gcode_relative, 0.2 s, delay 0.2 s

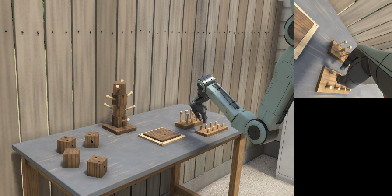R 622 -100 78, -8 -41 -91, 98 -17 0, 10, tips 20 35 148, 21 74 150, 8 53 89, -13 48 80. Camera -493 1048 569, 79 -56 -24, -57 -82 4

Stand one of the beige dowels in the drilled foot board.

G91 G1 X0.3 Y0.0 Z-0.4 A0.0 B0.0 C0.0 S7.2
M100 (thumb) -1.2 -10.5 3.2
M100 (index) -2.1 12.4 3.6
M100 (middle) 0.0 -0.1 3.4
M100 (ring) 0.0 0.4 1.8
